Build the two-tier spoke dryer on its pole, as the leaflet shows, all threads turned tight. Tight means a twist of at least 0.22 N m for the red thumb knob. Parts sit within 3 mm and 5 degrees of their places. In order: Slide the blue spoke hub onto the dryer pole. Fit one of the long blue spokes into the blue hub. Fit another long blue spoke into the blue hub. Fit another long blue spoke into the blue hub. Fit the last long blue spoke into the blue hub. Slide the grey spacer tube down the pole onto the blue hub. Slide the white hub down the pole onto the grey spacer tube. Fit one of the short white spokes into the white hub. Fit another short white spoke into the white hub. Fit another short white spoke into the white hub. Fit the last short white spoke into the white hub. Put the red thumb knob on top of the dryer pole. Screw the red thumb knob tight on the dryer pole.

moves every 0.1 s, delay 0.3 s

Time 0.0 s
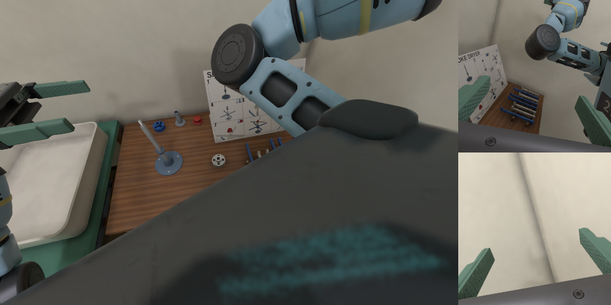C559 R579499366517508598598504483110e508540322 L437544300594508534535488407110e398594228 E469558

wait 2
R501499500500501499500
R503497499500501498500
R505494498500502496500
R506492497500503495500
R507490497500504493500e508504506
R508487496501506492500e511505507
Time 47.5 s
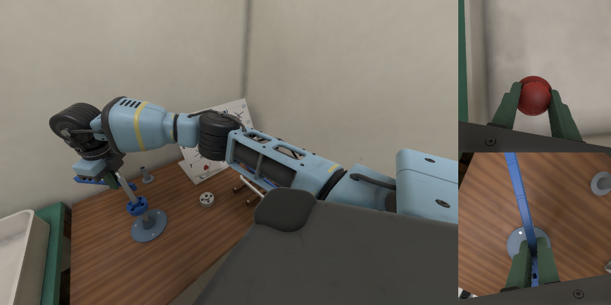C538 R413595326492600501511500599009e494549328 L351594217483591538591500540034e398545130 E450538

R501508497
R502508500
R502508500
R501507500
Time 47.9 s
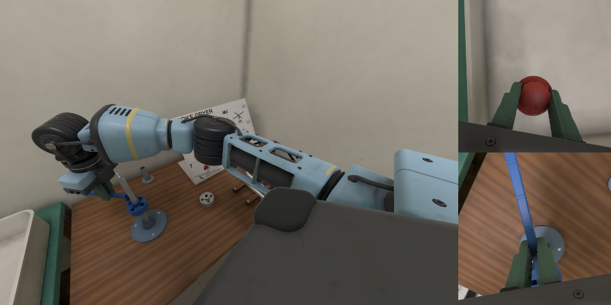C538 R411598320492600501511500599009e492550325 L351594217483591538591500540034e398545130 E450538

R500506500
hold
hold
hold
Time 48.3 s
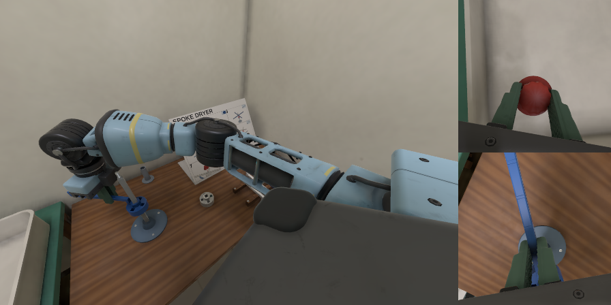C538 R412601320492600501511500599009e493552326 L351594217483591538591501540034e398545130 E450538

R499504500
R499507500
R499508500
R499506500500500501517
hold
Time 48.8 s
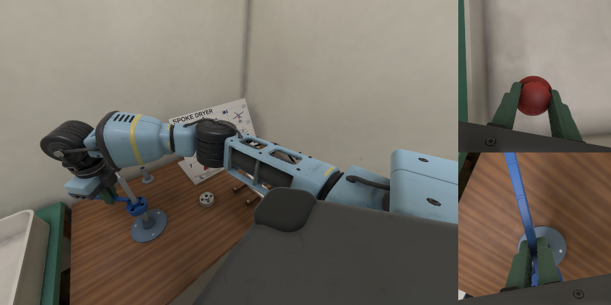C538 R412603320492600501511500599009e492553326 L351594217483591538591501540034e398545130 E450538

hold
hold
hold
hold
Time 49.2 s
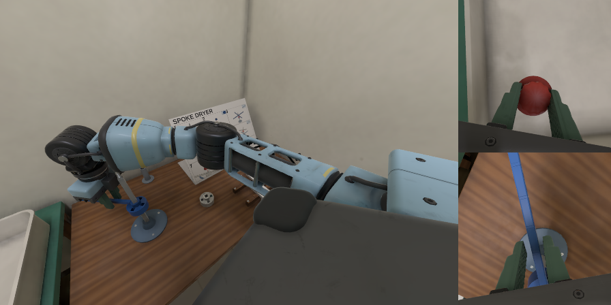C538 R412605320491600501511500599026e493554326 L351594217483591538591500540034e398545130 E450538

R500491502500501500500
R501480505500502500500
R501469512501504502500
R502462520503507503500
R503455530504511504500
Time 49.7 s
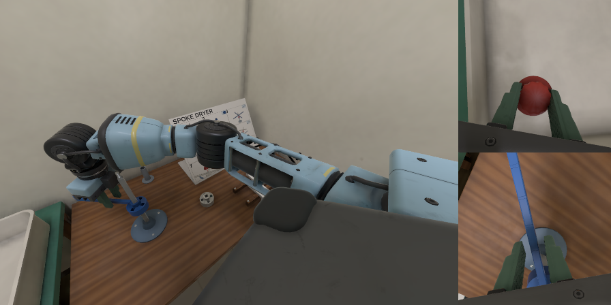C538 R412600321491600501513500599026e493552326 L351594217483591538591500540034e398545130 E450538

R505453537505513506500
R510458538505513506500
R517467535505513505500
R530483530504511504500
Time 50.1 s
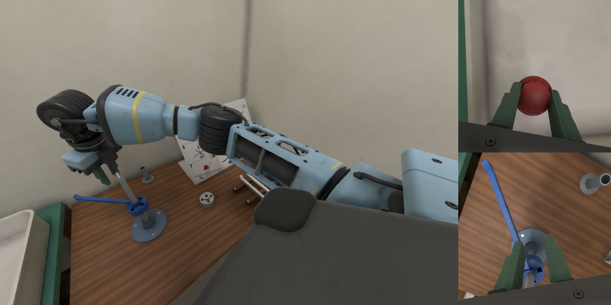C538 R413584331486599507525497597026e495545329 L351594217483591538591500540034e398545130 E450538

R542499525504509502500
R551512522504508501500
R556518518503507500500
R559521517503506499500
